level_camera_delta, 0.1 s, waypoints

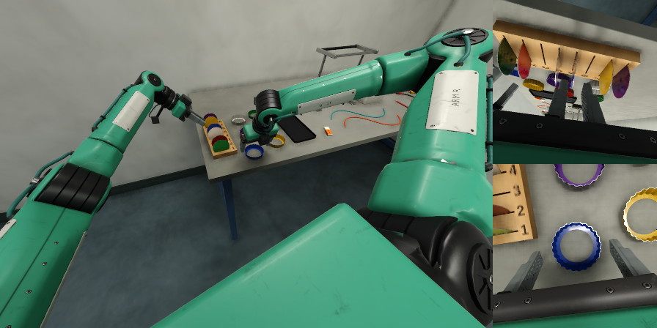R 34 416 490, -13 93 33, 93 0 37, 96. L -184 373 592, 63 75 20, -35 5 93, 20. Camera 466, 0 73 68, 100 0 0

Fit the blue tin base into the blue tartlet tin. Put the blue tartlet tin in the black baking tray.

R500506500 L506506500
